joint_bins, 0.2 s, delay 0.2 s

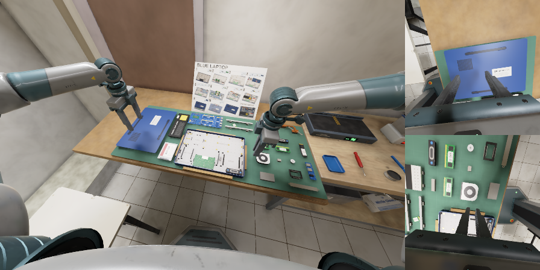R joints 105 44 -115 126 -89 72 -3, 485 -206 96, -1 0 -100, -99 14 1, 17. L joints 95 58 -99 100 -89 85 -56, 602 384 120, 0 0 -100, 99 -14 0, 76. Torso joints 725. Base. Camera 134 6 597, 65 5 -76, 8 -100 0

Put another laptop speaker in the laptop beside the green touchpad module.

128 135 127 106 134 130 98 48 128 128 128 128 128 128 128 152 128 128 128 128
